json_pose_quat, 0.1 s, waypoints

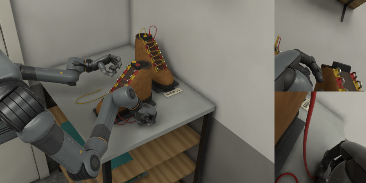R 608 -118 -1, -1 1 -100, 97 -25 -1, 0, tips 17 38 107, 24 52 109, 6 44 71, -13 40 63. L 623 99 164, 29 -90 -33, -84 -8 -53, 3, tips 17 -32 108, 25 -60 109, 6 -44 75, -13 -40 67. Base. Camera -100 -944 951, 51 64 -58, 78 -62 0
{"right": {"position": [0.608, -0.118, -0.001], "rotation": [0.006, -0.789, -0.614, 0.001], "gripper": 0.000, "thumb": [0.017, 0.038, 0.107], "index": [0.024, 0.052, 0.109], "middle": [0.006, 0.044, 0.071], "ring": [-0.013, 0.040, 0.063]}, "left": {"position": [0.623, 0.099, 0.164], "rotation": [0.188, 0.487, -0.653, 0.549], "gripper": 0.003, "thumb": [0.017, -0.032, 0.108], "index": [0.025, -0.060, 0.109], "middle": [0.006, -0.044, 0.075], "ring": [-0.013, -0.040, 0.067]}, "base": [0.000, 0.000, 0.000]}

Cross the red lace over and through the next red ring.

{"right": {"rotation": [0.006, -0.789, -0.614, 0.002], "thumb": [0.018, 0.042, 0.106], "index": [0.023, 0.047, 0.107], "middle": [0.006, 0.044, 0.069], "ring": [-0.013, 0.040, 0.061]}, "left": {"thumb": [0.017, -0.031, 0.108], "ring": [-0.013, -0.040, 0.066]}}
